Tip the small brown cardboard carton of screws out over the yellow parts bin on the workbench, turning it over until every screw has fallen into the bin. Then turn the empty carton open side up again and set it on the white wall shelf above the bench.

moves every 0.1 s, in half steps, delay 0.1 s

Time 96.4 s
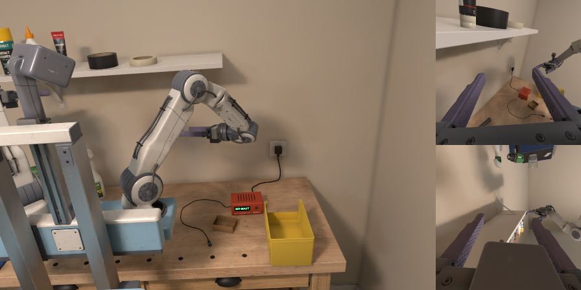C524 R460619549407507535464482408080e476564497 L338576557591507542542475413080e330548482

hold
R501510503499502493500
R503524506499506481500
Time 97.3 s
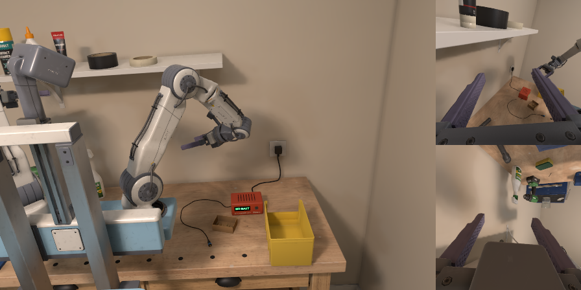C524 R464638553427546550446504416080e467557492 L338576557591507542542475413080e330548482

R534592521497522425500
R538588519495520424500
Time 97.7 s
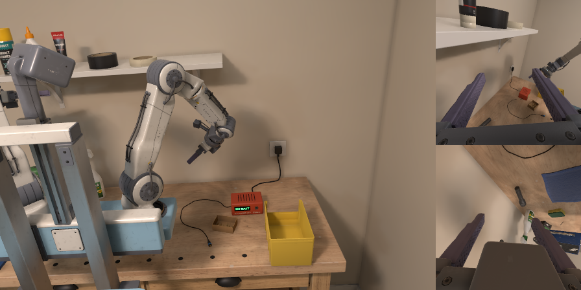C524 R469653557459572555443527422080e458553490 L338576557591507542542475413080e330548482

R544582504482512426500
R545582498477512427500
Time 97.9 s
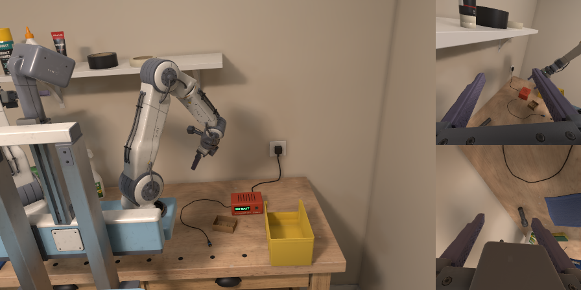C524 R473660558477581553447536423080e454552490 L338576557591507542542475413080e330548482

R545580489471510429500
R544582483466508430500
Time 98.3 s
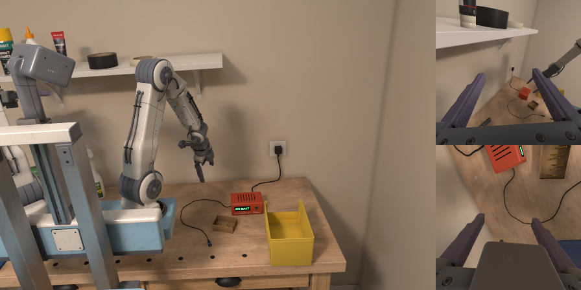C524 R480674556514591539459541418080e451554498 L338576557591507542542475413080e330548482

R531580469455504445500
R527580465452504450500
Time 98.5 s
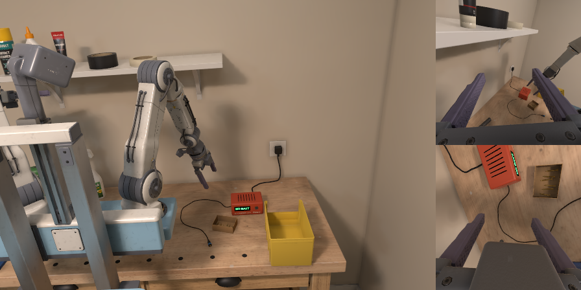C524 R483681554529592527465537414080e450557506 L338576557591507542542475413080e330548482

R521584459450504454500
R517588457448502457500
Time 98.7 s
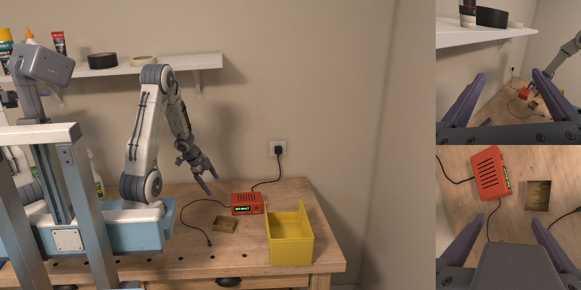C524 R485688551542590514468529410080e449562515 L338576557591507542542475413080e330548482

R512588454447502463500
R509586457452504471500
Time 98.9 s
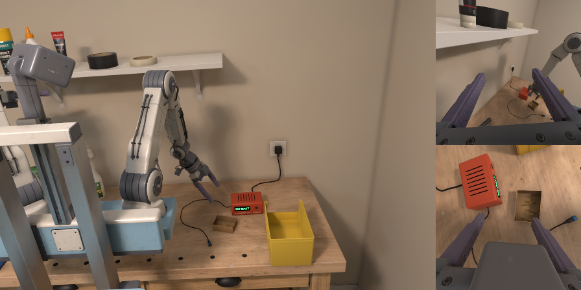C524 R486695547552585501471519406080e448570526 L338576557591507542542475413080e330548482

R504576461458506481500
R501564466467506488500
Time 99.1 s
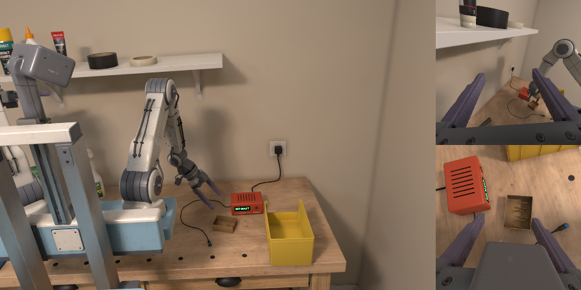C524 R486702544558581489470509405080e446579534 L338576557591507542542475413080e330548482

R499544477478504494500
hold
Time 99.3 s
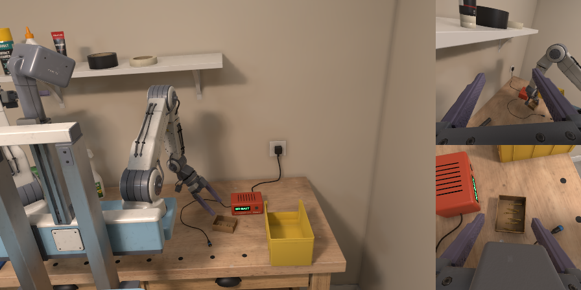C524 R486706541560578482469502405080e446585538 L338576557591507542542475413080e330548482

hold
R500502500
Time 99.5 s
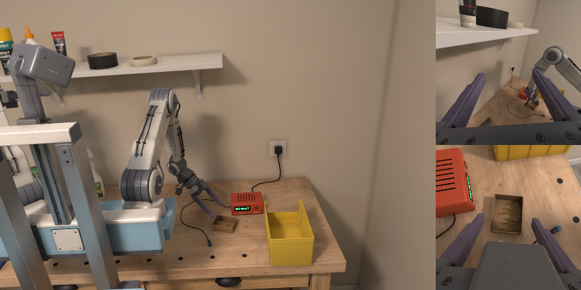C524 R486707541560578480468500405080e446586539 L338576557591507542542475413080e330548482

hold
hold
R506516501
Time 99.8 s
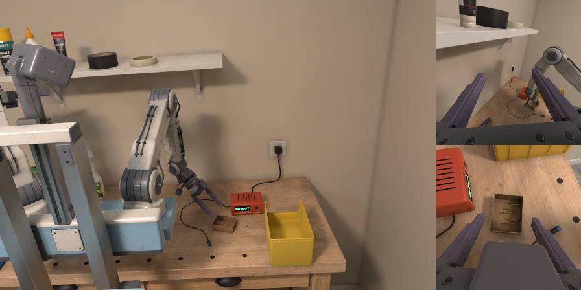C524 R486708541560578480468500405080e446586539 L338576557591507542542475413080e330548482

R512530500
R518548496
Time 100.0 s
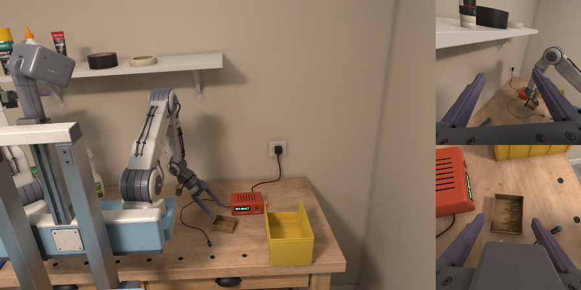C524 R487710541560578480469500405080e447588540 L338576557591507542542475413080e330548482

R523556492500502500500
R523558492
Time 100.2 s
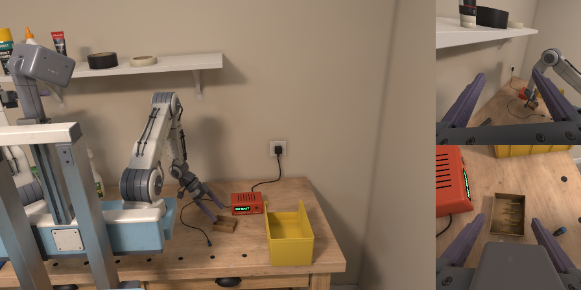C524 R489714540560578480468500405080e449592542 L338576557591507542542475413080e330548482

R520554493
R517544494
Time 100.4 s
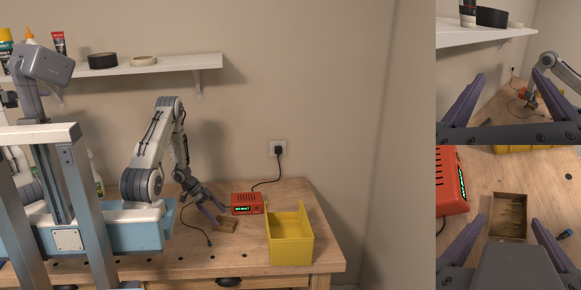C524 R491719540560578480468500405080e451596544 L338576557591507542542475413080e330548482

R515536494
R509526496
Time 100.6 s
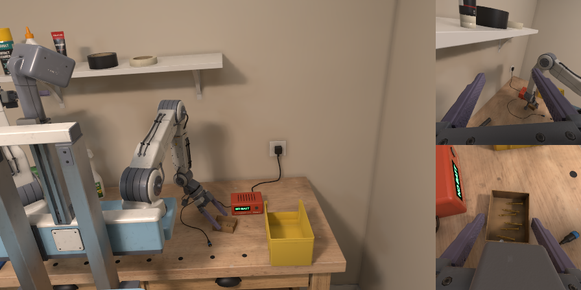C524 R492722539560578480468500405080e452599544 L338576557591507542542475413080e330548482

R505518498
R503508499
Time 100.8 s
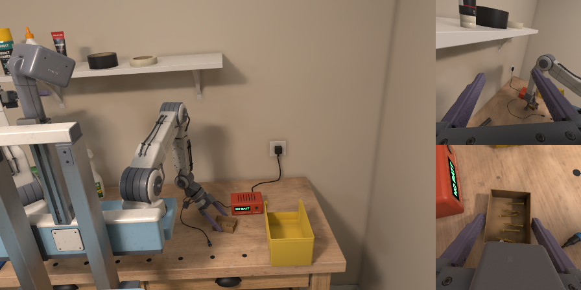C524 R493724539560578480468500405080e453601545 L338576557591507542542475413080e330548482

hold
hold
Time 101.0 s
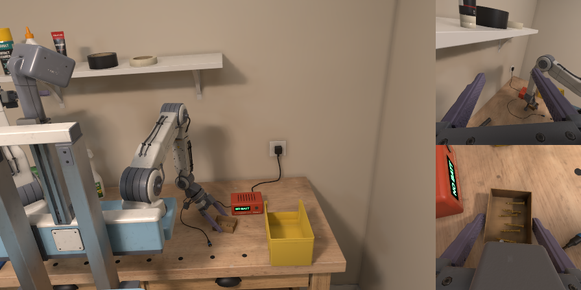C524 R493724539560578480468500405080e453602545 L338576557591507542542475413080e330548482

R500500500500500500497
hold
R500500500500500500497
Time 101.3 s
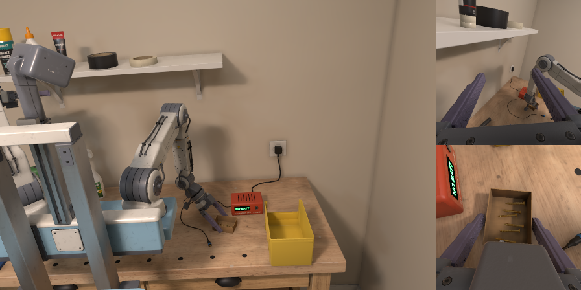C524 R493724539560578480468500405077e453602545 L338576557591507542542475413080e330548482

hold
R500500500500500500497
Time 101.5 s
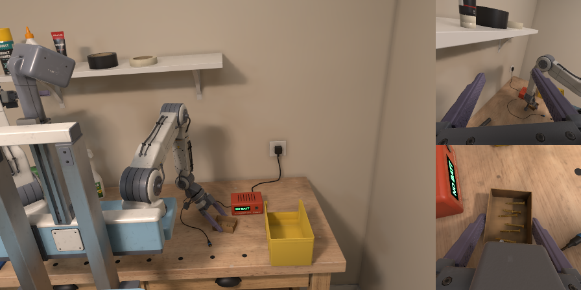C524 R493724539560578480468500405074e453602545 L338576557591507542542475413080e330548482

hold
R500500500500500500497
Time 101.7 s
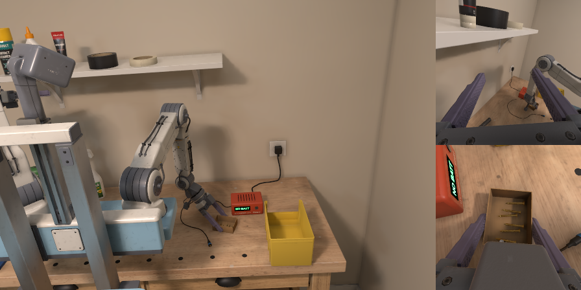C524 R493724539560578480468500405071e453602545 L338576557591507542542475413080e330548482

hold
R501498498
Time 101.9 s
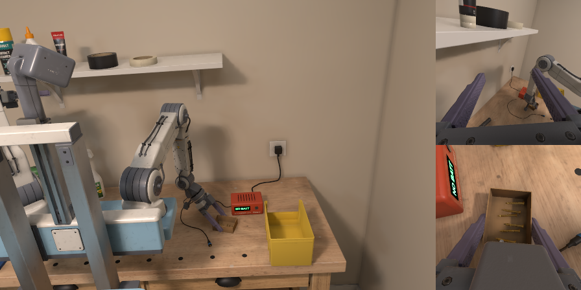C524 R493724539560578480468500405070e453602545 L338576557591507542542475413080e330548482

R501490498
R500478500
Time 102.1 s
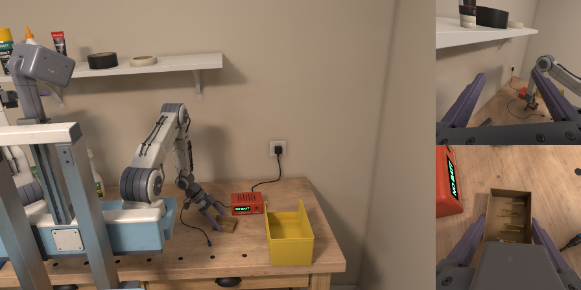C524 R493724539560578480468500405070e453601545 L338576557591507542542475413080e330548482

R501458503
R504442505
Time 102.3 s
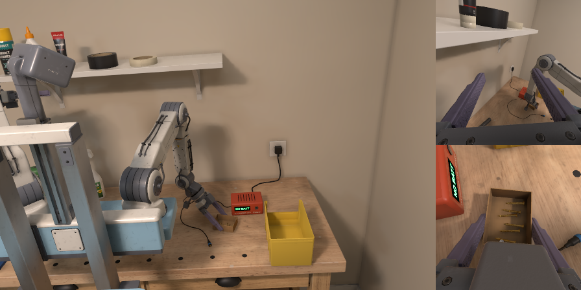C524 R493721539560578480468500405070e453599544 L338576557591507542542475413080e330548482

R507430508
R508428509
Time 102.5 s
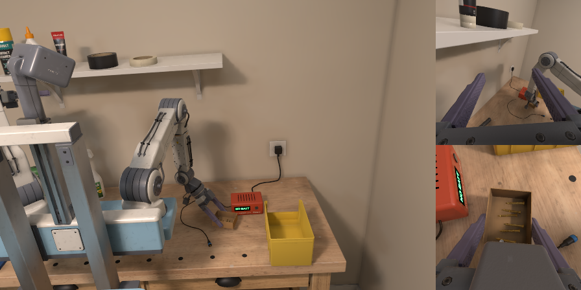C524 R493716540560578480468500405070e453594542 L338576557591507542542475413080e330548482

R508438509
R505454507
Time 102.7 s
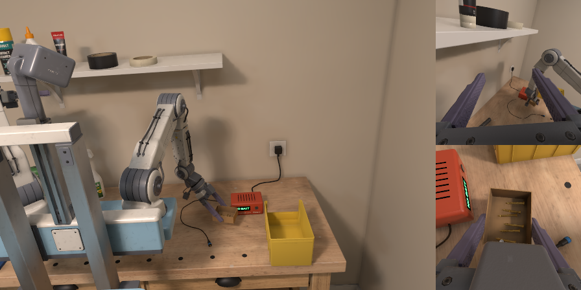C524 R494710541560578480468501405070e452588539 L338576557591507542542475413080e330548482

R502474504
hold
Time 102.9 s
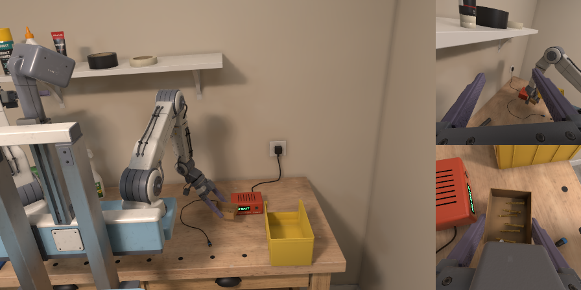C524 R494707541559578480468500405070e452586538 L338576557591507542542475413080e330548482

hold
hold
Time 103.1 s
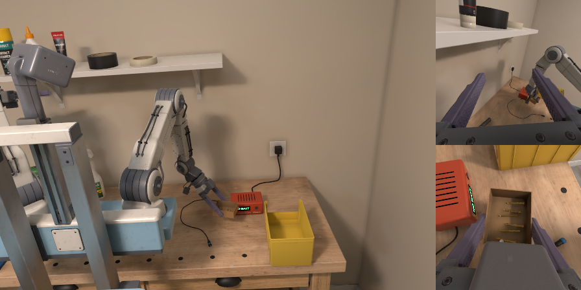C524 R494707541560578480468500405070e452586537 L338576557591507542542475413080e330548482

hold
R504476498497496501500
R510452490496492500500
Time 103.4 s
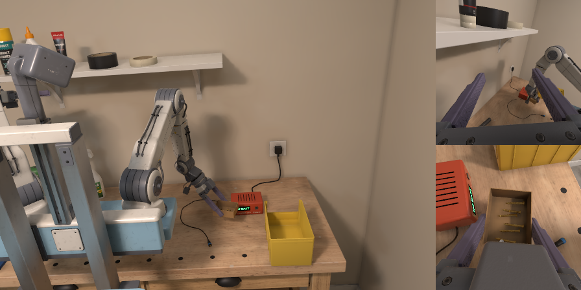C524 R494706541560578480468500405070e452585537 L338576557591507542542475413080e330548482

R532426472492488502500
R555416448488484505500
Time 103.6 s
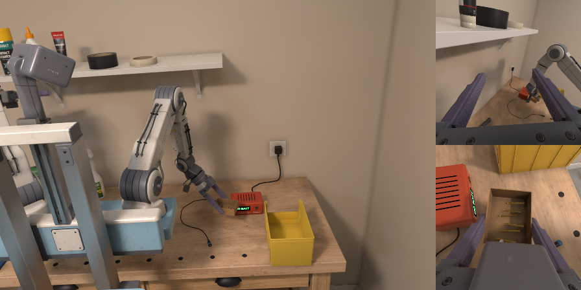C524 R496701540560578480471498404070e452580534 L338576557591507542542475413080e330548482

R580424428484484505500
R593440413482486504500
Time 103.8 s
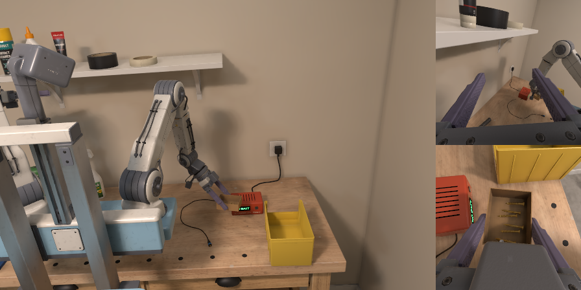C524 R502694534560578480476494403070e456574527 L338576557591507542542475413080e330548482

R602456406482486504500
R606466402479486504500
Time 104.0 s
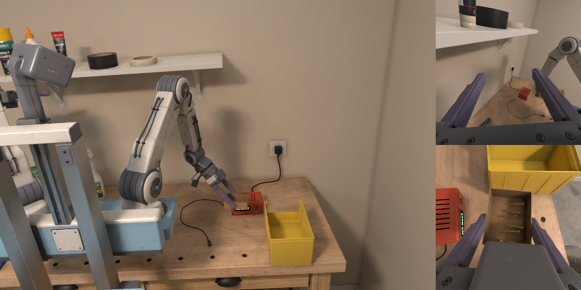C524 R511690527560577479480489403070e462570521 L338576557591507542542475413080e330548482

R608474398476484505500
R609478401469482506500
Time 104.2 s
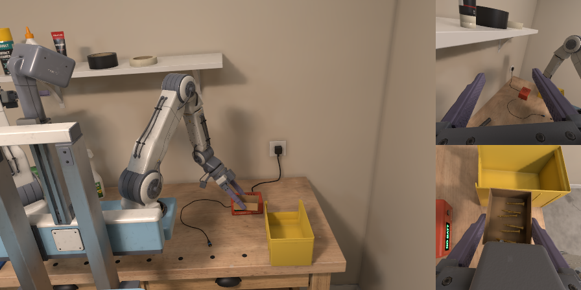C524 R520687519559577476485482403070e467569515 L338576557591507542542475413080e330548482

R608482403459478507500
R606480406449474508500
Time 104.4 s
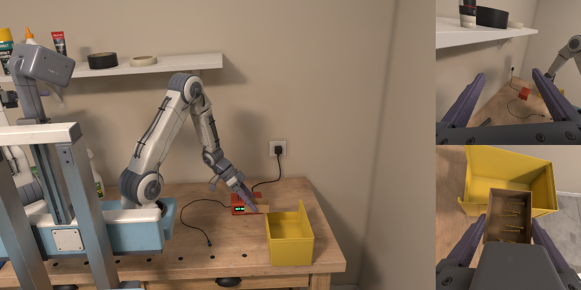C524 R529686511559576472491472404070e473569510 L338576557591507542542475413080e330548482

R595480414442470509500
R584480425440470509500
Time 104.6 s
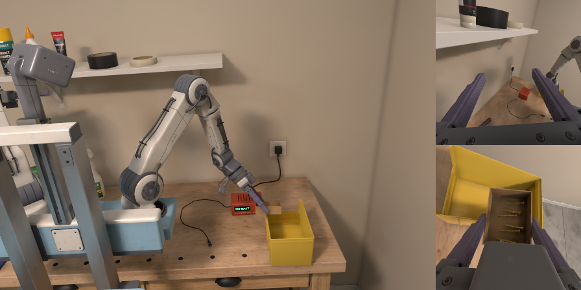C524 R537684503560572466499457410070e478570507 L338576557591507542542475413080e330548482

R570480441438472508500
R560482456438472508500
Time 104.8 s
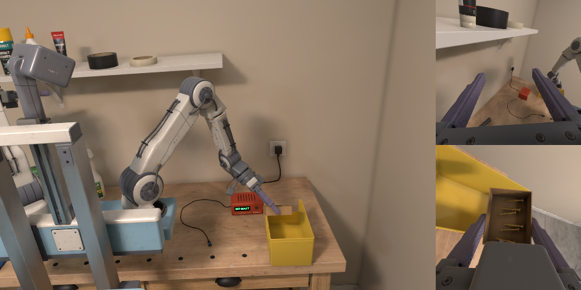C524 R544683498561567459508442419070e481573506 L338576557591507542542475413080e330548482

R545482470436474507500
R533484482437474506500
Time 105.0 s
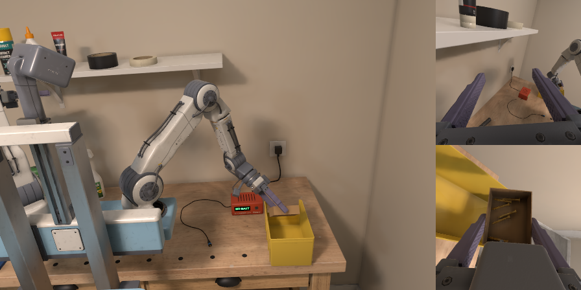C524 R548681495564560452515429431070e484576507 L338576557591507542542475413080e330548482

R521484496435476505500
R514486503435476505500
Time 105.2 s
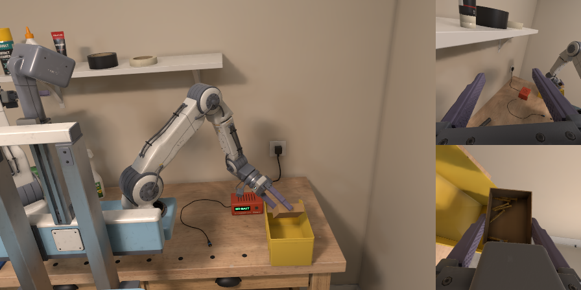C524 R550680494566552446521418447070e485579510 L338576557591507542542475413080e330548482

R510488510435478505500
R508490514437478506500
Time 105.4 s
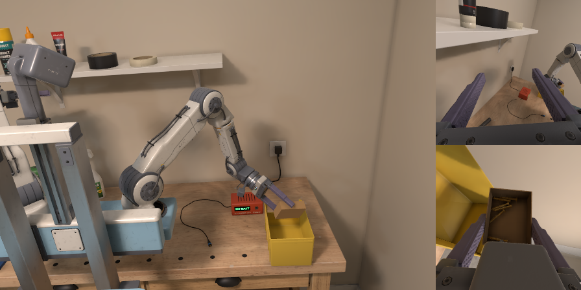C524 R551679494570542442525410465070e486584514 L338576557591507542542475413080e330548482

R507492513440480505500
R506494515442482504500
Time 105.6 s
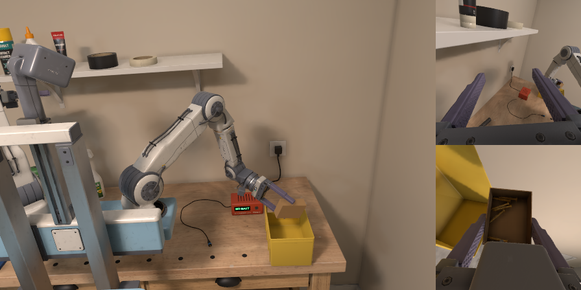C524 R552678496573533440528406483070e487588518 L338576557591507542542475413080e330548482

R504496514448484503500
R503498515451484502500
